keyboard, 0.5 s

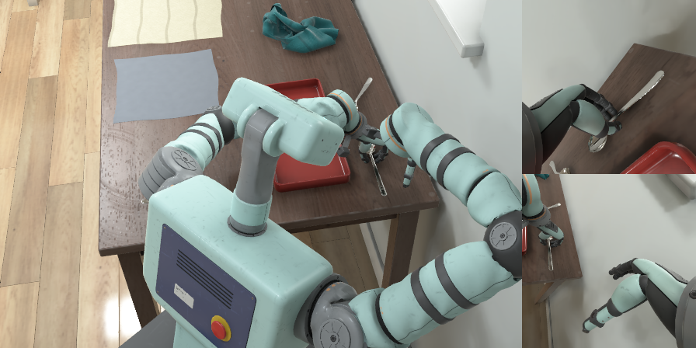R 267 964 919, 0 100 0, 70 0 72, 81, tips 13 -10 103, 18 89 104, 3 90 105. L 213 1172 1155, -2 99 11, -99 0 -16, 12, tips 13 -26 104, 18 -51 105, 3 -52 105. Base. Camera 1192, -3 72 69, 100 5 0

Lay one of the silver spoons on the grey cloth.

L> x12 thumb 0 -4 0 index 0 6 0 middle 0 7 0
